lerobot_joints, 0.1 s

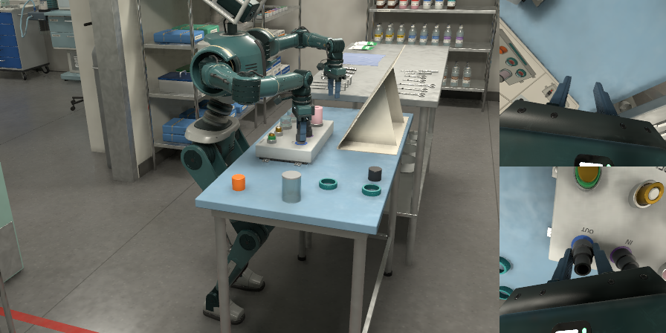R joints 93 49 -97 125 -91 85 -134, 359 -163 84, 0 0 -100, -50 86 0, 36. L joints 91 77 -89 124 -88 91 -88, 360 318 114, 0 -1 -100, -71 71 -1, 43. Torso joints 376. Base. Camera 886 -1917 728, -36 85 -38, 93 38 -3
{"right_j1.pos": 92.8, "right_j2.pos": 48.8, "right_j3.pos": -97.2, "right_j4.pos": 125.3, "right_j5.pos": -91.4, "right_j6.pos": 84.6, "right_j7.pos": -133.7, "right_grip.pos": 33, "left_j1.pos": 90.7, "left_j2.pos": 76.6, "left_j3.pos": -88.5, "left_j4.pos": 123.8, "left_j5.pos": -88.5, "left_j6.pos": 91.3, "left_j7.pos": -87.9, "left_grip.pos": 39, "t1.pos": 376.1, "forward.pos": 0.0, "left.pos": 0.0, "turn_left.pos": 0.0}

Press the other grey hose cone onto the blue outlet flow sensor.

{"right_j1.pos": 93.3, "right_j2.pos": 48.6, "right_j3.pos": -98.0, "right_j4.pos": 125.2, "right_j5.pos": -91.5, "right_j6.pos": 84.0, "right_j7.pos": -133.6, "right_grip.pos": 23, "left_j1.pos": 91.1, "left_j2.pos": 76.6, "left_j3.pos": -88.3, "left_j4.pos": 123.7, "left_j5.pos": -88.1, "left_j6.pos": 91.7, "left_j7.pos": -87.9, "left_grip.pos": 39, "t1.pos": 372.9, "forward.pos": 0.0, "left.pos": 0.0, "turn_left.pos": 0.0}
